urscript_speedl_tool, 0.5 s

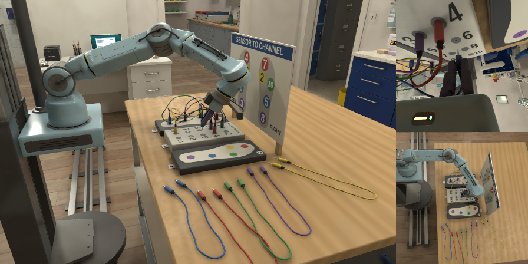R 21 389 963, -53 84 -3, 5 0 -100, 11. Base. Camera 480, 0 41 91, 100 0 0

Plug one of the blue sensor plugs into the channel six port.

speedl(in_tool([0.016, -0.002, 0.013, 0.00, 0.00, 0.00]), a=5)
rq_move(255)
set_base([0.000, 0.000, 0.000])
